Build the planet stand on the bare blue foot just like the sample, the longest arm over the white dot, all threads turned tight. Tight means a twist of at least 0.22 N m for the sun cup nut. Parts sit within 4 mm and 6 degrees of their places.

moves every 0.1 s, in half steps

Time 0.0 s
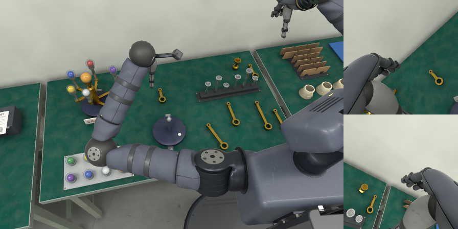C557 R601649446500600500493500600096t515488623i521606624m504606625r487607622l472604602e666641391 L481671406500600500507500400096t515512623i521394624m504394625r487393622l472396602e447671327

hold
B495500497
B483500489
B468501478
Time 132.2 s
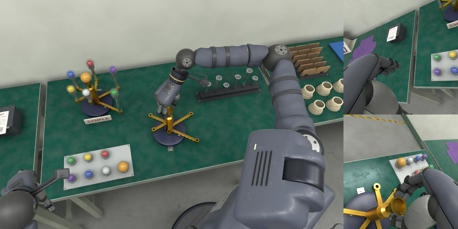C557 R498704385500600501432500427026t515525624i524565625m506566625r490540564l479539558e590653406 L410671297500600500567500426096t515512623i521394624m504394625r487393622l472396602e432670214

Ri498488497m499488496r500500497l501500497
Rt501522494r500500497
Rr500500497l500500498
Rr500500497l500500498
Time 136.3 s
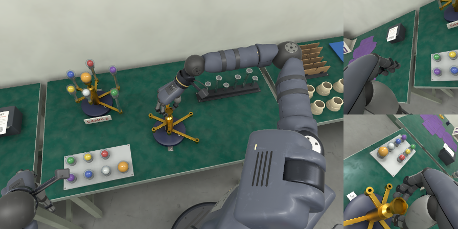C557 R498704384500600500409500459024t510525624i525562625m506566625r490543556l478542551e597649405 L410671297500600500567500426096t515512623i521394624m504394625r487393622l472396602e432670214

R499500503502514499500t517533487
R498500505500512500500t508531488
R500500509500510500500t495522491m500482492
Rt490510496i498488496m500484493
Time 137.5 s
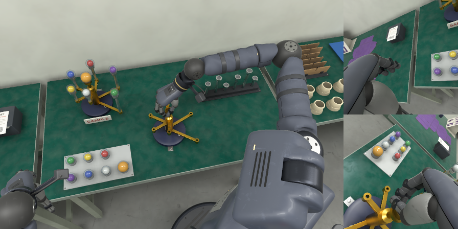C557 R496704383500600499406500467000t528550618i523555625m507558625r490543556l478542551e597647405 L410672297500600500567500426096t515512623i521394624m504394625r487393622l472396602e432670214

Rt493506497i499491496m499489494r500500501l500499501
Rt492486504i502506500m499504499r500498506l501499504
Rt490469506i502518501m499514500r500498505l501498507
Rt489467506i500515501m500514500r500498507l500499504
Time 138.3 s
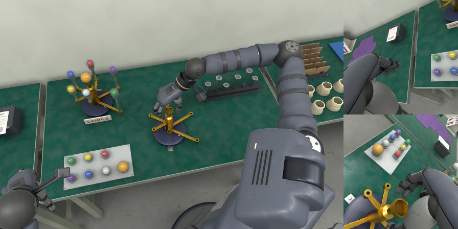C557 R497704384500600499406500467053t514508624i523576626m506576625r490540565l478540558e597648404 L410671297500600500567500426096t515512623i521394624m504394625r487393622l472396602e432670214

Rt502509501l501500501
R501498497t503509501 L501498497
R500500500
Rl500499501
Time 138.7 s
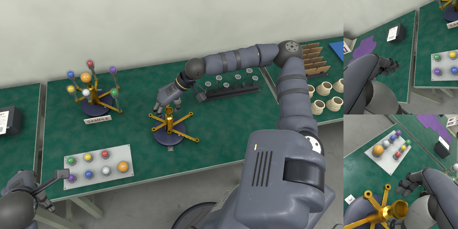C557 R497704383500600499406500467045t515517624i524577625m506576626r490540566l479540559e597647404 L410671297500600500567500426096t515512623i521394624m504394625r487393622l472396602e432670214

R501498502
R505480504 L500500500
R513458511503502501500t500502500i500498501m500497500
R535452529t500503499i499499500m500498499
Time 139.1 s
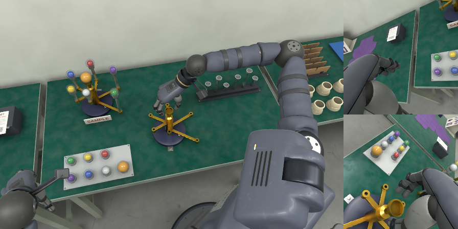C557 R498699385500600500405500467044t515518625i524576625m506576626r490540566l478539560e599646404 L410671297500600500567500426096t515512623i521394624m504394625r487393622l472396602e432670214

R561456543500502500500t501513498i499494499m500493498r500501498l501501498
R583468556t500502500i500498500m500499500r500501500l501500500e582508485
R597482562499504498500t501510498i500494499m500495499r500500499l500500499e590514478
R602492567499504498500t499495501i500500501m500501501r500500501l500500501e590522474
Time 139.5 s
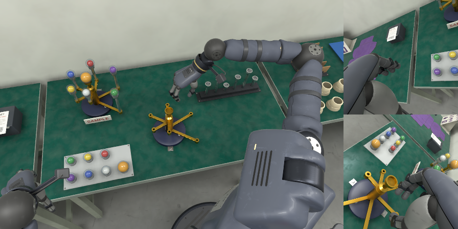C557 R515692396500600500405500470031t516525624i524572625m506571625r490540565l479539559e616648401 L410671297500600500567500426096t515512623i521394624m504394625r487393622l472396602e432671214

R602500567500504500500e585526469
R600504568500504500500
R600506568499504498500i500501500m500501500
R602508567499506498500
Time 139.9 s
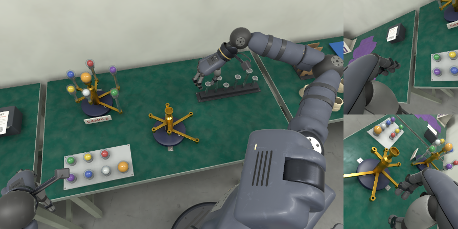C557 R538693411500600500404500473037t515521624i523572626m506572625r490540566l479539560e633654393 L410671297500600500567500426096t515512623i521394624m504394625r487393622l472396602e432670214

R602512567
R600514568502504499500
R600516568502506499500
R600516568
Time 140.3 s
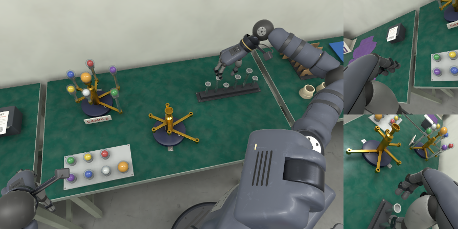C557 R561696426499600500403500477037t515521624i523573626m506573625r490540566l479539560e644659386 L410671297500600500567500426096t515512623i521394624m504394625r487393622l472396602e432670214

R600518568499504498500
R599524566499504498500
R596526563502504499500
R575528549
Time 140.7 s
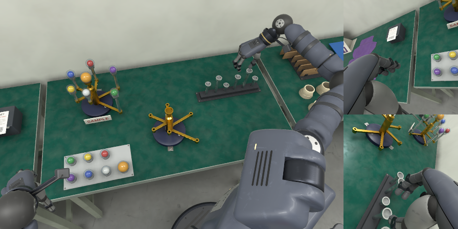C557 R583701441499600500402499479037t515521624i523573626m506573625r490540566l479539560e647661384 L410671297500600500567500426096t515512623i521394624m504394625r487393622l472396602e432670214

R551528532
R524518517
R505506506
hold
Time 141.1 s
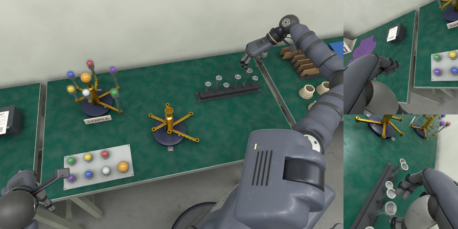C557 R590705446500600500402500480037t515521624i523573626m506573625r490540566l479539560e647661384 L410671297500600500567500426096t515512623i521394624m504394625r487393622l472396602e432670214

hold
R500516500
R500532500t500505500i500495500m500496500
R500536500t500506500i500494500
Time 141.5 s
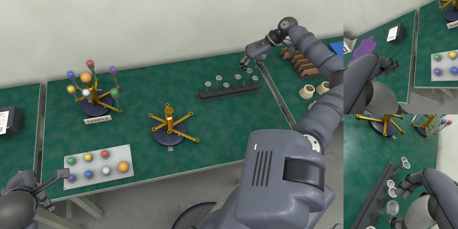C557 R590708446500600501402500480035t515521624i523572626m506572625r490540566l479539560e647661384 L410671297500600500567500426096t515512623i521394624m504394625r487393622l472396602e432670214

R500530500i500494500m500495500
R500516500498502501500t500505500i500494500m500495500
Rt500504500i500494500m500495500
R499500498500500500500t501500500i500499500m500495500
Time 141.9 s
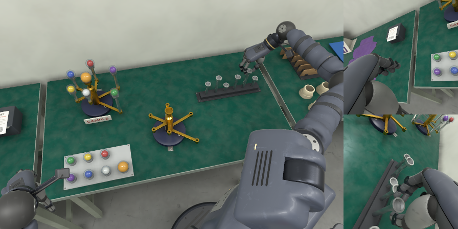C557 R590712446500600500402500481024t515527625i524565626m506566625r490540566l479539560e647662384 L410671297500600500567500426096t515512623i521394624m504394625r487393622l472396602e432670214

Rt501504499i500497499m500499500
Rt501513497i499494498m500497498r500500498l500500498
Rt501520494i499491497m500494497r500500497
Rt502521493i498489496m499492496r500500497l501500497
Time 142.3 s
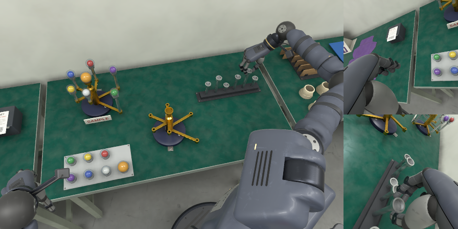C557 R590712446500600500402500480021t515528624i524564626m507565625r490540564l479539558e647662384 L410671297500600500567500426096t515512623i521394624m504394625r487393622l472396602e432670214

Rm499491497r500500497
Rt503519494i498489497r500500497l501501498
Rr500500497l500500498
R500496500m500491496r500500497l500500498
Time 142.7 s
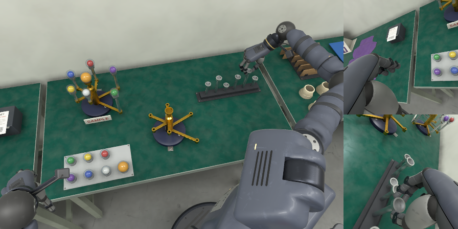C557 R590712446500600500402500480020t514529624i524564626m506565625r490540561l479540555e647662384 L410671297500600500567500426096t515512623i521394624m504394625r487393622l472396602e432670214

R500478500
R499460498r500501497l500501498
R496460479500498500500
R490466458500496500500
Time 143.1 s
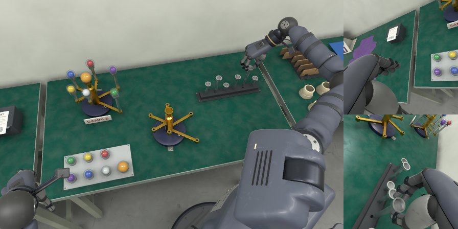C557 R589706444500600500402500480020t515529624i524564626m506564625r490541557l479541553e648661383 L410671297500600500567500426096t515512623i521394624m504394625r487393622l472396602e432670214

R478472428499488498500m500491497r499501499l500501498
R468476404500480500500
R457480394500474500500
R448482394500472500500r500502499
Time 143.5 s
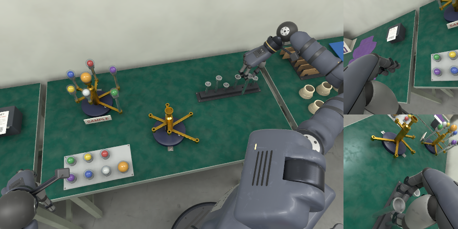C557 R583700425500600501406501466020t515529624i524564626m506565625r490542556l478541551e653662377 L410671297500600500567500426096t515512623i521394624m504394625r487393622l472396602e432670214

R442486397498470501500
R437488400498468501500
R430490403498468501500
R425490408498470501500
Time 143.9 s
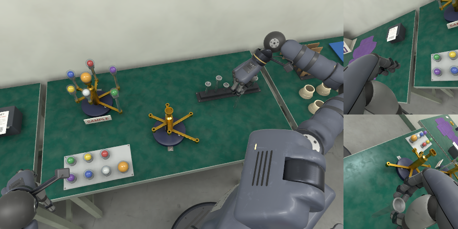C557 R569698403500600501416501445020t515529624i524564626m506564625r490543556l478542551e652662378 L410671297500600500567500426096t515512623i521394624m504394625r487393622l472396602e432670214

R421492413498470501500
R417494417498470501500
R410496423498470501500e429478559 Le499500498
R406498427498470501500
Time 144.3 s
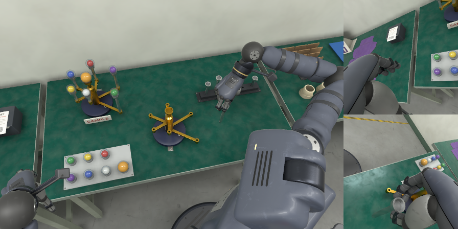C557 R550696384500600500431500427020t515529624i524564626m506564625r490543556l478542551e640659389 L410671297500600500567500426096t515512623i521394624m504394625r487393622l472396602e432670214

R405500434500474500500
R407506442498478501500
R427512459498486501500
R452520477
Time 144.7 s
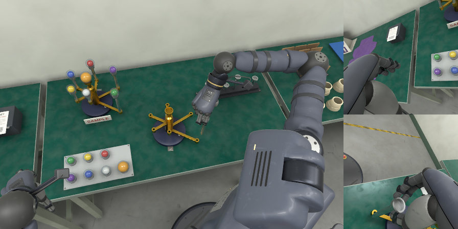C557 R532697372501600500444500417020t515529624i524564626m506564625r490543556l478542551e619655400 L410671297500600500567500426096t515512623i521394624m504394625r487393622l472396602e432670214

R478530491
R495534498501500502500
R500522500
Re502496499
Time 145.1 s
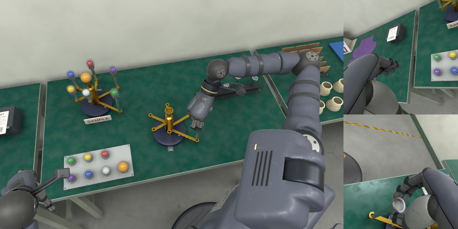C557 R528704370501600500445501417020t515529624i524564626m506564625r490543556l478542551e616656402 L410671297500600500567500426096t515512623i521394624m504394625r487393622l472396602e432670214

hold
hold
hold
hold
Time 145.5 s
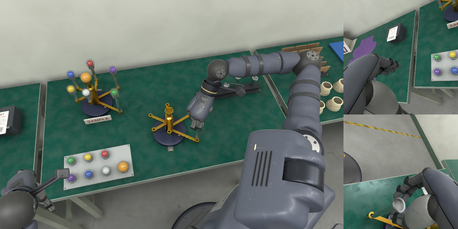C557 R528704370500600500445501417020t515529624i524564626m506564625r490543556l478542551e616656402 L410671297500600500567500426096t515512623i521394624m504394625r487393622l472396602e432670214

R501502497
R501506493
R502506495
R502506499
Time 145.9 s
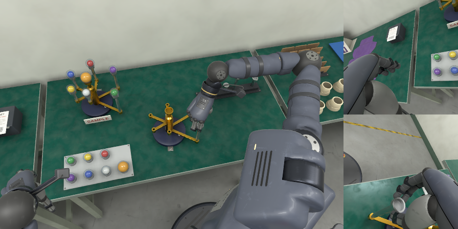C557 R528705369501600500445501417020t515529624i524564626m506564625r490543556l478542551e616656402 L410671297500600500567500426096t515512623i521394624m504394625r487393622l472396602e432670214

R500508500
R500510500
hold
hold
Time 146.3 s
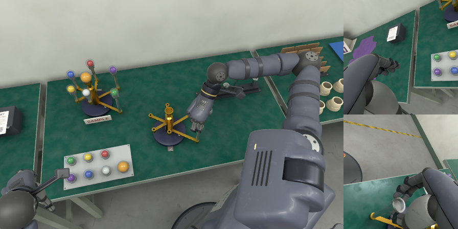C557 R528707369501600500445501417020t515529624i524564626m506564625r490543556l478542551e616657402 L410671297500600500567500426096t515512623i521394624m504394625r487393622l472396602e432670214

hold
R500508504
R502516508t501514496i499491497m500493497
R501512506t500505499i500497499m500498499
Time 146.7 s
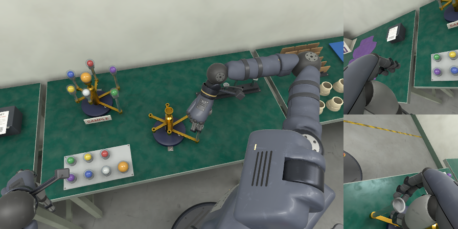C557 R528708370500600500445500417020t514529624i524564626m506565625r490543556l478542551e616657402 L410671297500600500567500426096t515512623i521394624m504394625r487393622l472396602e432670214

R501504502t500499500i500501500m500501500
Rt500498500i500503500m500502500
Rt501497500i499504500m500503500
Rt501497500i499504500m500504500
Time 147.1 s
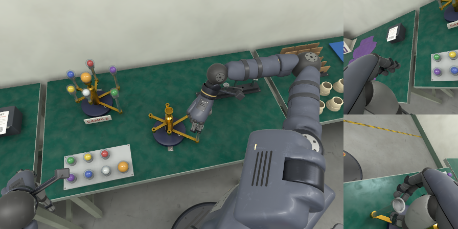C557 R528709370500600500445500417025t514526624i524566626m506566625r490543556l478542551e617658402 L410671297500600500567500426096t515512623i521394624m504394625r487393622l472396602e432670214

Rt501495500i500507500m500506500r500498503l500499504
Rr500499503l500499503
Rr500498506l501498505
R500500500i500501500r500499503l500500503
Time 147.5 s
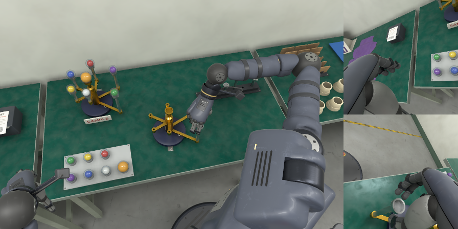C557 R528709370500600500445501417037t515521624i524573626m506573625r490542560l478540554e617658402 L410671297500600500567500426096t515512623i521394624m504394625r487393622l472396602e432670214

Rl500500503
Rr500500502l500500503
Rl501500502
Rr500500502
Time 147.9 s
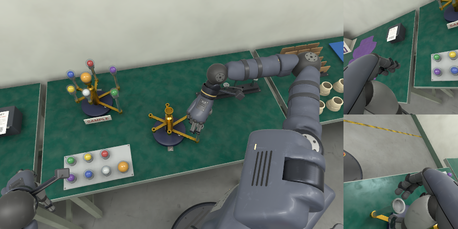C557 R528709370500600500445501417037t515521624i524573626m506573625r490541563l478540558e617658402 L410671297500600500567500426096t515512623i521394624m504394625r487393622l472396602e432670214

Rr500500502l501500501
R500496500r500500502
R501476502l500499501
R504456507r500499501
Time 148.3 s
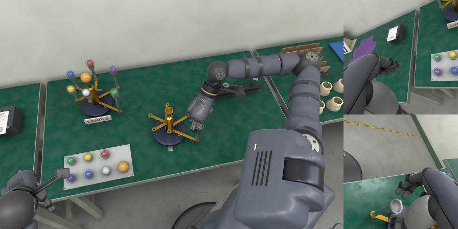C557 R528705371500600500445501417037t515521624i524573626m506573625r490541565l479539560e617657402 L410671297500600500567500426096t515512623i521394624m504394625r487393622l472396602e432670214

R510452528500506500500
R521456554500510500500
R532470580498516501500e543494482
R537484598500522500500
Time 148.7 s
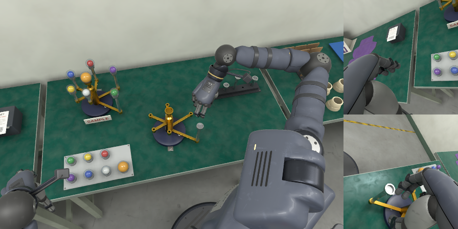C557 R534697385500600500437500423037t515521624i524573626m506573625r490540566l478539560e623655399 L410671297500600500567500426096t515512623i521394624m504394625r487393622l472396602e432670214

R541496605500526500500
R541504605500526500500
R540512603502524499500
R540516603502524499500
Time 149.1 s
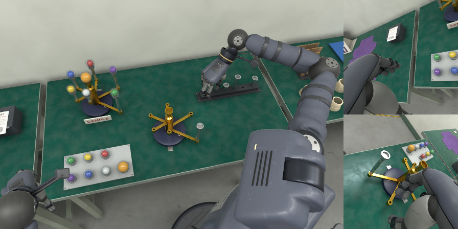C557 R543699408500600500423500436037t515521624i524573626m506573625r490540566l478539560e630657396 L410671297500600500567500426096t515512623i521394624m504394625r487393622l472396602e432670214

R540518603502526499500
R540520603500526500500e502502499
R540526599500522500500e495498503
R535530590502520499500
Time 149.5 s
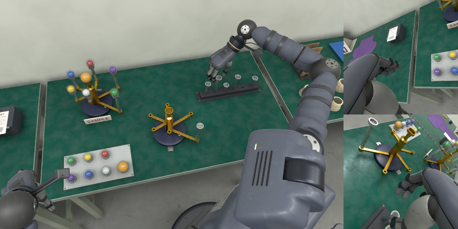C557 R552704430500600499412499452037t515521624i524573626m506573625r490540566l478539560e631658395 L410671297500600500567500426096t515512623i521394624m504394625r487393622l472396602e432670214

R525532566502512499500
R515530542502504499500
R506516520502502499500
R500504504
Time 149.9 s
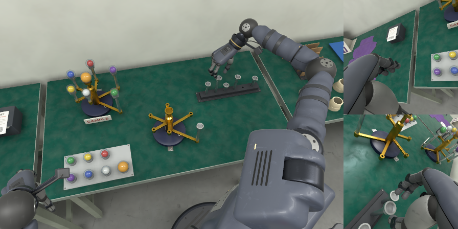C557 R555709439500600500410500456037t515521624i524573626m506573625r490540566l478539560e629660396 L410671297500600500567500426096t515512623i521394624m504394625r487393622l472396602e432670214

hold
hold
hold
R500516500
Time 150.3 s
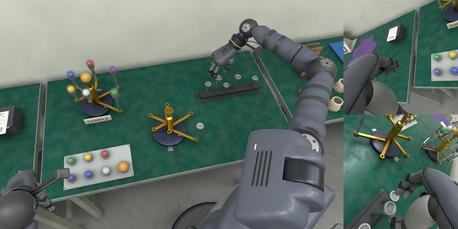C557 R554709438500600500410500456037t515521624i524573626m506573625r490540566l478539560e629660396 L410671297500600500567500426096t515512623i521394624m504394625r487393622l472396602e432670214

R501532497t500504500i500495500m500496500
R501536497t500505500
R500528500i500494500m500495500
R500516500t500504500i500494500m500495500
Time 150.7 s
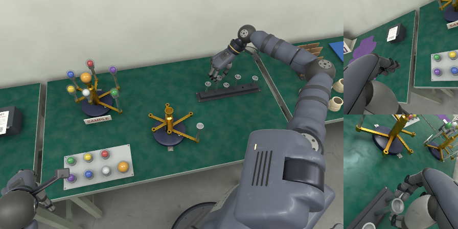C557 R555716438500600500410500456027t515525624i524567626m506568625r490540566l478539560e629661396 L410671297500600500567500426096t515512623i521394624m504394625r487393622l472396602e432670214

Rt500503500i500494500m500495500
Rt500504500i500494500m500495500
R500500500t500499500i500499500m500495500
Rt500502500i500498500m500499500
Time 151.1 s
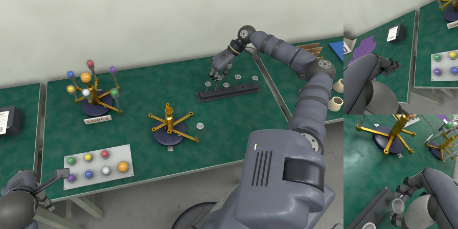C557 R555716438500600500410500456023t515526625i524563626m506564626r490540566l478539560e629661396 L410671297500600500567500426096t515512623i521394624m504394625r487393622l472396602e432670214

Rt501510497i499495498m500498498r500500499l501500499
Rt501518495i499492497m500495497r500500497l501500497
Rt501515496
Ri499491498m500494498r500500497l501500497
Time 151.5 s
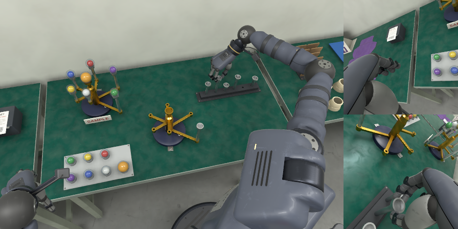C557 R555716438500600500410500456020t515528624i524563625m506564625r490540563l479539557e629661396 L410671297500600500567500426096t515512623i521394624m504394625r487393622l472396602e432670214

Rt502514497m500493498r500500497l501500497
R500496500t502515496
R500478500r500500497l500500498
R500458496t502516495i498491497l500500498
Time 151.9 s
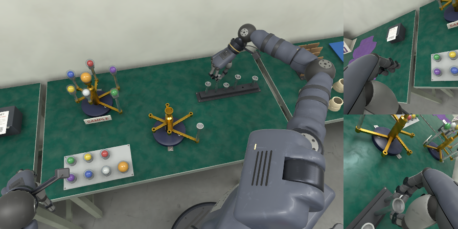C557 R555714438500600500410500456020t515528624i525562626m506563625r490540560l479539554e629661396 L410671297500600500567500426096t515512623i521394624m504394625r487393622l472396602e432670214

R500452470m499493497r500501497
R497454443t502517495l500501498
R484458416t502518495i498490497m500492497
R467460398r499501499l500501499
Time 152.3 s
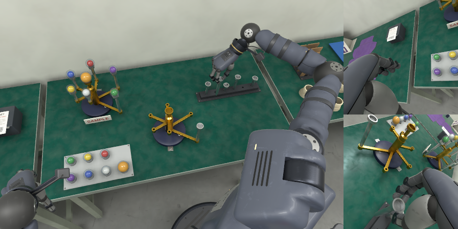C557 R552703424500600500410500456020t515528624i524562626m506563625r490541557l479540552e635660393 L410671297500600500567500426096t515512623i521394624m504394625r487393622l472396602e432670214

R444464396l500501499e506490495
R423470407t502519494i498489496m499491496r500502499e480484513
R403478426l500501499e448478529
R398488447t503519494
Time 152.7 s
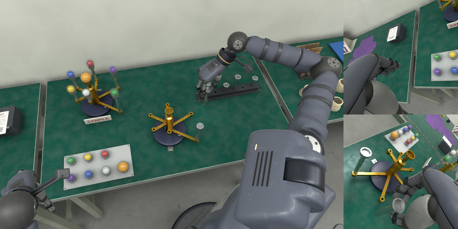C557 R537698406501600500410501456019t515528624i525562626m506563625r490542556l478541551e631656395 L410671297500600500567500426096t515512623i521394624m504394625r487393622l472396602e432670214

R412502469
R436514486
R469528496
R493534499
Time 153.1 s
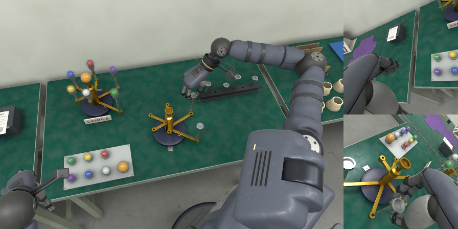C557 R522702402501600500410501456019t516528624i525562626m506563625r490543556l478541551e620655400 L410671297500600500567500426096t515512623i521394624m504394625r487393622l472396602e432670214

R501524502
hold
R500500500
hold
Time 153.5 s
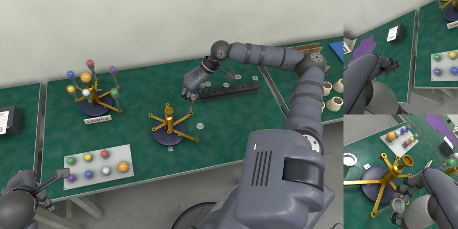C557 R522704402500600500410500456019t516528624i525562626m506563625r490543556l478541551e620656400 L410671297500600500567500426096t515512623i521394624m504394625r487393622l472396602e432670214

hold
hold
R501504497
R500506496
R498506496
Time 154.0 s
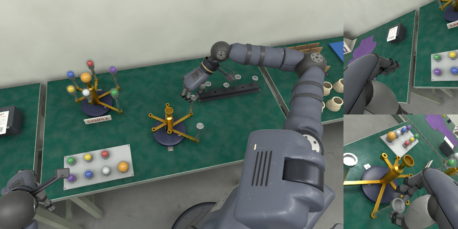C557 R522705402500600500410500456019t516528624i525562626m506563625r490543556l478541551e620657400 L410671297500600500567500426096t515512623i521394624m504394625r487393622l472396602e432670214

R499506498
R500508500t501519494i497489496m500492497r499501500
R502510499
hold
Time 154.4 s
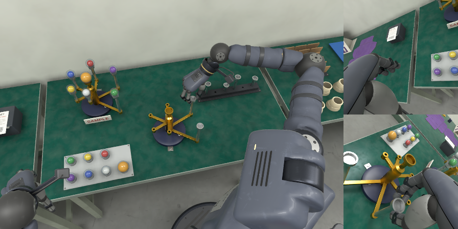C557 R522706401500600500410500456019t515528624i524562626m506563625r490543556l478541551e620657400 L410671297500600500567500426096t515512623i521394624m504394625r487393622l472396602e432670214

R500502500
hold
hold
R499508503
